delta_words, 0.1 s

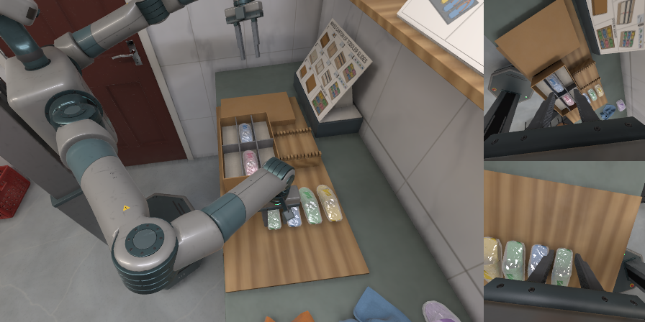R 48 745 362, 0 100 0, -99 0 -11, 53. L -5 442 905, 10 92 -38, 94 -21 -27, 48. Base. Camera 1631, -6 76 64, 100 8 0

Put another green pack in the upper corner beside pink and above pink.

R down 25 tipaway 0 L right 0 B500500500
